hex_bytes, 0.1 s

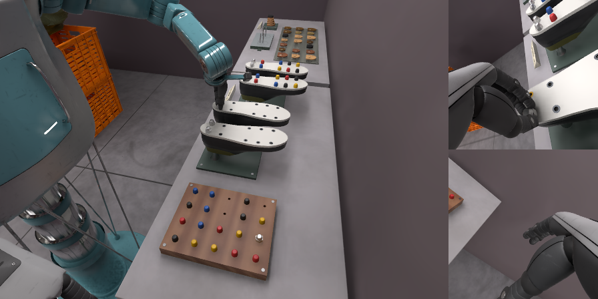R -199 346 96, 0 100 0, 94 0 -34, 96, tips 15 -12 123, 21 106 124, 4 106 125. L -21 464 725, 0 100 0, 10 0 -100, 9, tips 16 -34 124, 24 -57 125, 7 -59 125. Base. Camera 586, -1 68 73, 100 1 0

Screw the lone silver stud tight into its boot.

8008008008008008000008008008008008008008008008008008008007FF800AB8FFF8007E88017F68137FE7F980F7FE800800800
